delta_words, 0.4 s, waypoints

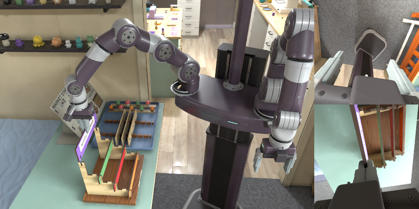R -331 736 854, 0 100 0, 100 0 -10, 5. L 377 742 624, 0 100 0, -100 0 9, 94. Base. Camera 1054, -2 59 81, 100 4 0

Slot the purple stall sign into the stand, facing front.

R down 13 near 2 tipaway 0 close 5 L away 1
